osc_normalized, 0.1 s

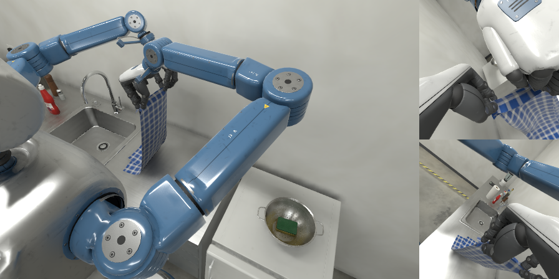R 562 153 547, 1 1 -100, 0 100 1, 0, tips 19 45 176, 32 64 176, 4 66 176, -14 61 79, -31 60 72. L 722 127 548, -1 -1 -100, 0 100 -1, 0, tips 25 -48 176, 33 -69 178, 8 -66 176, -14 -61 80, -31 -60 72. Camera -10 -437 1149, 63 29 -72, 45 -89 3

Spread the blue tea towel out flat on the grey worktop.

[-0.016, -0.055, 0.126, 0.000, 0.000, 0.000, 1.00, 0.000, 0.000, 0.000, 0.000, 0.000, 0.000, 0.000, 0.000, 0.000, 0.000, 0.000, 0.000, 0.000, 0.000, 0.000, -0.019, -0.061, 0.122, 0.001, -0.002, -0.008, 1.00, 0.000, 0.000, 0.000, 0.000, 0.000, 0.000, 0.000, 0.000, 0.000, 0.000, 0.000, 0.000, 0.000, 0.000, 0.000]
